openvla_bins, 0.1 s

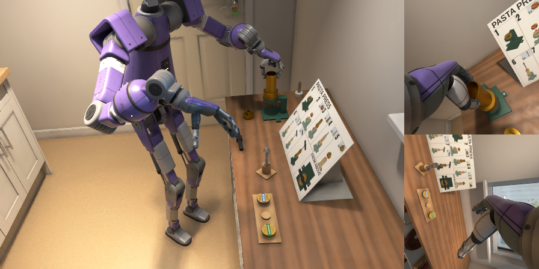R 36 13 1030, 31 95 -9, 93 -28 23, 96, tips 15 -12 123, 21 106 124, 4 106 125, -13 107 122. L 314 -269 1606, 9 79 61, -100 9 3, 41, tips 15 -18 124, 23 -74 125, 6 -73 125, -10 -43 56. Base. Camera 1014, -9 -79 -61

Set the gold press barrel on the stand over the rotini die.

128 128 128 128 128 128 255 128 128 128 128 128 128 128 128 128 128 128 128 128 128 128 129 133 131 70 128 128 128 128 128 128 128 128 128 128 128 128 128 128 128
